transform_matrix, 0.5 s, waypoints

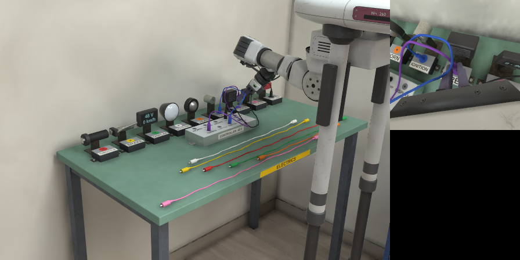R 839 -279 76, 59 35 -73, 51 -86 0, 12. Base. Camera -553 1283 732, 68 -63 -37, -67 -74 1
matrix: 0.625 0.508 0.593 0.839 0.368 -0.861 0.350 -0.279 0.689 0.000 -0.725 0.076; gripper: 0.012
base: 0.000 0.000 0.000

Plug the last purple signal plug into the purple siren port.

matrix: 0.626 0.507 0.593 0.839 0.369 -0.862 0.347 -0.279 0.687 0.002 -0.727 0.068; gripper: 0.000
